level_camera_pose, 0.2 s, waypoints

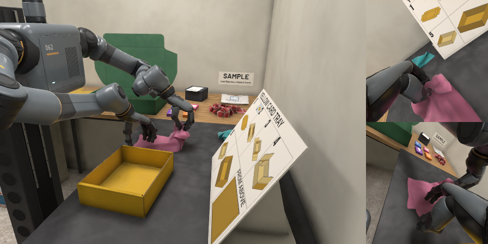R -164 396 842, -1 100 0, 67 0 75, 60, tips 17 11 124, 27 87 125, 6 88 124, -16 88 121. L 1 366 900, -1 100 0, -100 -1 6, 0, tips 17 -40 122, 24 -58 124, 6 -55 125, -13 -52 121. Base. Camera 444, 0 35 93, 100 -1 0
R459599461499600500567500575060t500500500i500500500m500500500r500500500 L500591475499600500400499506000t500500500i500500500m500500500r500500500 B500500500

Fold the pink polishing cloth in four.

R459599461499600500567500575038t500512500i499488500m500488500r501488500 Lt500494498i500505498m500503499
